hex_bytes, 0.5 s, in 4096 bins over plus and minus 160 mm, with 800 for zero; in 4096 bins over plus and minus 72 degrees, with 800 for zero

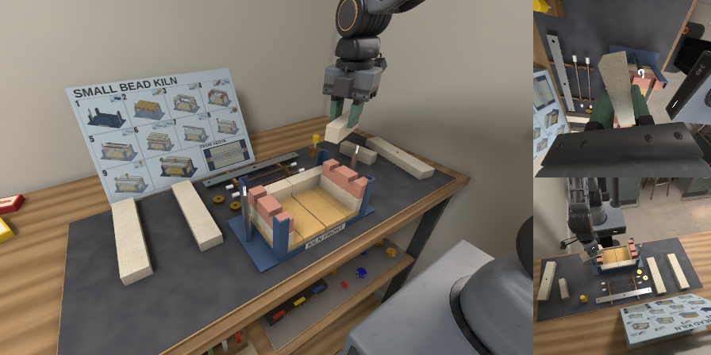R 168 196 506, 0 100 0, 78 0 -62, 29. Base. Camera 410, -1 57 82, 100 1 0

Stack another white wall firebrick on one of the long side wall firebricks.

52A63C9EF7F77FF9F6D75800800800
